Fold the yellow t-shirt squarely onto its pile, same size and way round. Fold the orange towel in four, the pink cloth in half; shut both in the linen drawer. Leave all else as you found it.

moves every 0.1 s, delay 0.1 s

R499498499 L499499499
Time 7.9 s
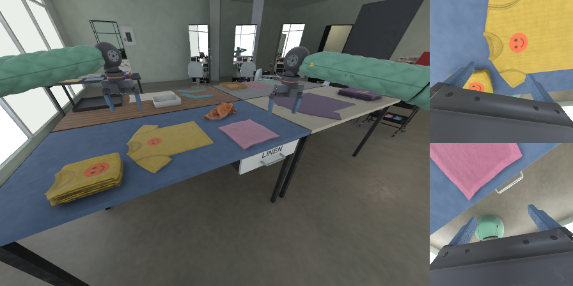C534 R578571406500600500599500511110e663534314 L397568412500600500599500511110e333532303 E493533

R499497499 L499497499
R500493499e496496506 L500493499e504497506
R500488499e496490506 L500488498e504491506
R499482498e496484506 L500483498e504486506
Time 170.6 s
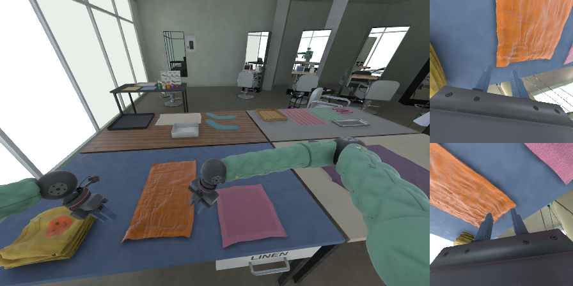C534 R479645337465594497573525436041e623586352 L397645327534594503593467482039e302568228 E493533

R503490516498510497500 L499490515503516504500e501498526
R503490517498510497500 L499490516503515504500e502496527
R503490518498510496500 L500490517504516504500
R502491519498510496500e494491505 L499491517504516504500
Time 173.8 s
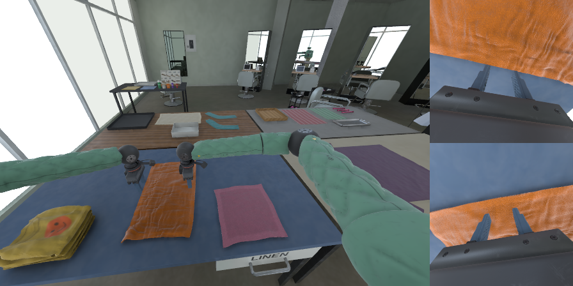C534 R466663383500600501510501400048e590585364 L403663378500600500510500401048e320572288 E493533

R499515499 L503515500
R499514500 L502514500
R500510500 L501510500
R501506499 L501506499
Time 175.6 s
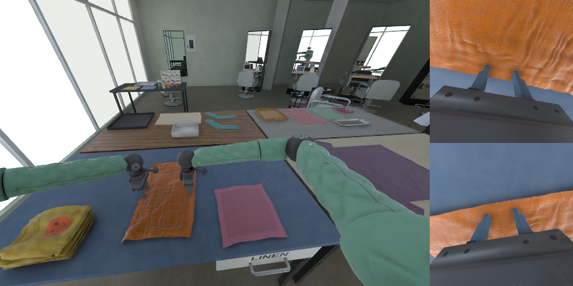C534 R466673382500600500510500401048e589591363 L405673376500600500510500400048e322576290 E493533

R501502499 L501501499
R501501499 L501501500
R501501499 L501501500
R501502499500500500494 L501501499500500500495
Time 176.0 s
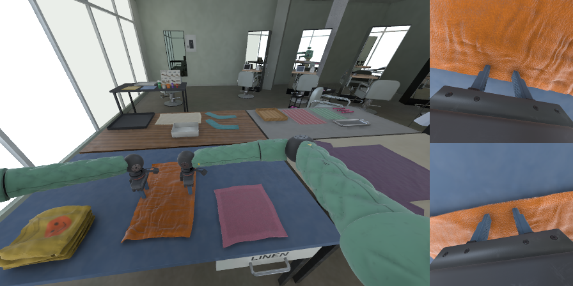C534 R466674382500600500510500401048e588591363 L405674377500600500510500400048e322577290 E493533

R501502500 L501501500
R501502501500500500494 L500501501500500500490
L500501501
R501501501500500500495 L500501501500500501495
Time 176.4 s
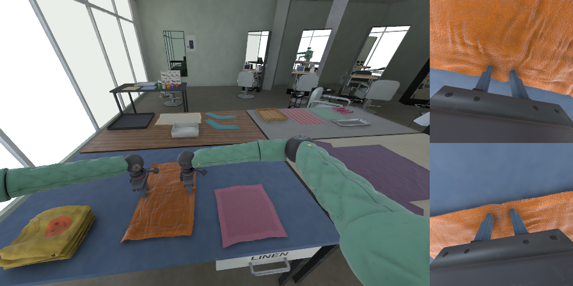C534 R466674383500600500510500401037e588592364 L405674377500600500510500400038e322577291 E493533

R500502502 L500501502
R501502502500500500496 L501501502500500500495
R501501502 L501501502
R501501502501501500494 L500501501500500500495
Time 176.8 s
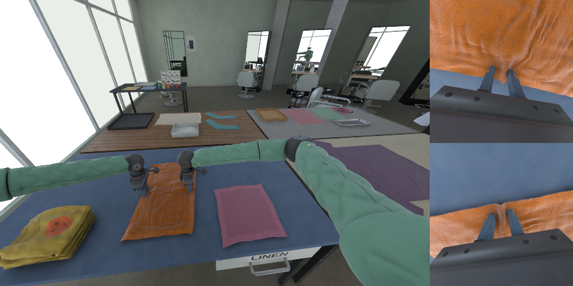C534 R466674383500600499510499401028e588592364 L405674378500600500510500400028e322577292 E493533

R501502502 L500501502
R501501502500500500496 L501501501500500500495
R501501502 L501501501
R501502502500500500495 L501501502500500500495
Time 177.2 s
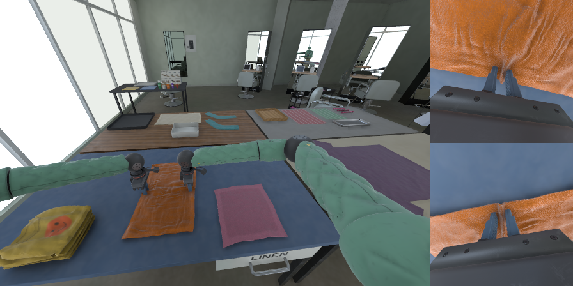C534 R465674384500600500510500401019e587592364 L405674379500600500510500400019e322577292 E493533

L501501502
R501501501500500500495 L501501501500500501494
R501501502 L501500502
R501501502501500500497 L500501502500500500496
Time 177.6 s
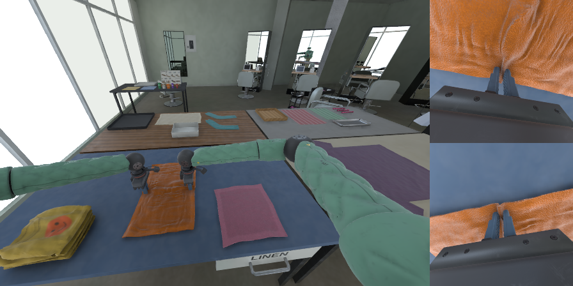C534 R465674385500600499510499400010e587592364 L405674380499600500510500400011e323577293 E493533

R501501502 L500501502
R501501502
L500501502
R501501501
